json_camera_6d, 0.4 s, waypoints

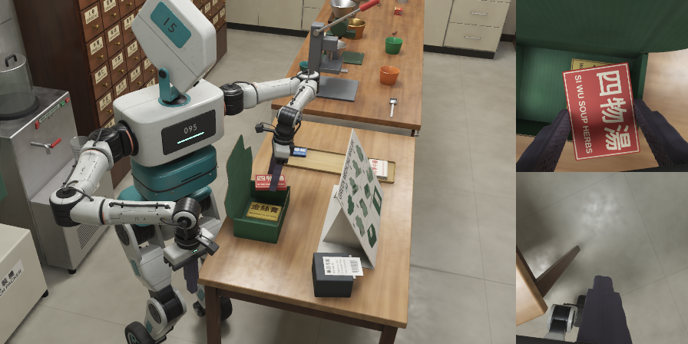R -179 313 1444, -2 82 57, -74 37 -56, 0. L 49 29 1871, -19 80 56, -3 -58 81, 79. Base. Camera 2033, 2 -82 -58
{"right": {"position": [-0.179, 0.313, 1.444], "rotation": [0.670, 0.435, -0.601, -0.742, 0.372, -0.558], "gripper": 0.000}, "left": {"position": [0.049, 0.029, 1.871], "rotation": [-0.981, -0.135, -0.138, -0.034, -0.579, 0.814], "gripper": 0.079}, "base": [0.000, 0.000, 0.000]}

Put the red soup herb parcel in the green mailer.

{"right": {"position": [-0.179, 0.313, 1.444], "rotation": [0.670, 0.437, -0.600, -0.742, 0.372, -0.558], "gripper": 0.000}, "left": {"position": [0.024, 0.058, 1.866], "rotation": [-0.954, -0.293, 0.069, 0.230, -0.559, 0.797], "gripper": 0.069}, "base": [0.000, 0.000, 0.000]}
